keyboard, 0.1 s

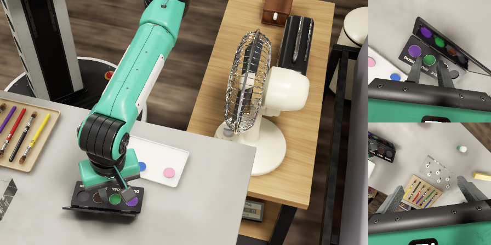R -378 733 503, 0 100 0, -86 0 -50, 110. L -130 959 534, 0 100 0, -95 0 -32, 30. Camera 991, 1 80 60, 100 -2 0

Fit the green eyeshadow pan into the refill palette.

L> d1 r16 w1
